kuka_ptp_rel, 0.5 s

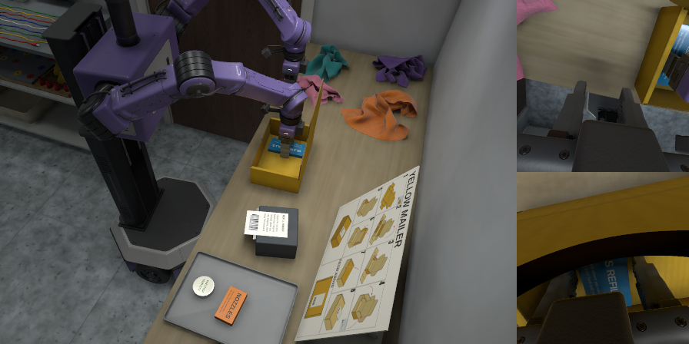R joints 123 -10 31 74 -9 -63 63, 543 0 817, 0 0 -100, -6 -100 0, 67. L joints 139 23 40 95 -21 -81 61, 520 148 946, 0 0 -100, -6 -100 0, 40. Torso joints 653. Base. Camera 634 -915 1766, -13 63 -76, 98 22 1

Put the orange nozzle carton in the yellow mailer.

R: PTP_REL {A1 3.09, A2 0.82, A3 1.02, A4 1.18, A5 1.58, A6 -2.37, A7 0.60}
R: GRIP(67.0)
L: PTP_REL {A1 0.06, A2 0.03, A3 -0.01, A4 0.10, A5 -0.03, A6 0.03, A7 0.03}
